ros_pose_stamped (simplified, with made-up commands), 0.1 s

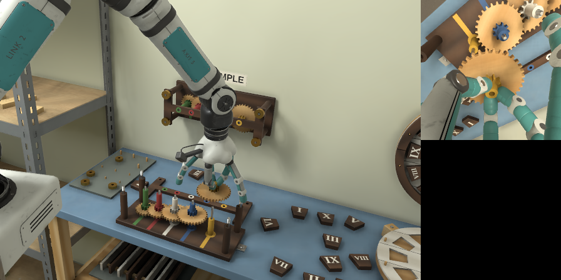R 428 -386 160, 12 -2 -99, 97 -23 12, 9, tips 0 -11 144, 89 -29 145, 8 11 146, -8 11 145, -89 -29 145. Base. Camera -422 -462 688, 90 10 -43, 14 -99 6
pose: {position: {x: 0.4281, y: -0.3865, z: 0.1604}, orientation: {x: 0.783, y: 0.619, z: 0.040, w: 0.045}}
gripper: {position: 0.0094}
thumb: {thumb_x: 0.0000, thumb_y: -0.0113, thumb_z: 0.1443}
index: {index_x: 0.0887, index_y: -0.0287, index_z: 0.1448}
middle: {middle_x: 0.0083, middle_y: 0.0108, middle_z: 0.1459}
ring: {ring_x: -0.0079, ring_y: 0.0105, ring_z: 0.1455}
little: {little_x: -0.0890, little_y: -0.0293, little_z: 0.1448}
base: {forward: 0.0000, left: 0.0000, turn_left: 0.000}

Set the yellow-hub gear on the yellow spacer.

pose: {position: {x: 0.4009, y: -0.3892, z: 0.1512}, orientation: {x: 0.788, y: 0.615, z: 0.028, w: 0.027}}
gripper: {position: 0.0000}
thumb: {thumb_x: 0.0000, thumb_y: -0.0011, thumb_z: 0.1382}
index: {index_x: 0.0888, index_y: -0.0288, index_z: 0.1447}
middle: {middle_x: -0.0030, middle_y: 0.0002, middle_z: 0.1365}
ring: {ring_x: 0.0038, ring_y: 0.0024, ring_z: 0.1375}
little: {little_x: -0.0886, little_y: -0.0293, little_z: 0.1450}
base: {forward: 0.0000, left: 0.0002, turn_left: 0.000}
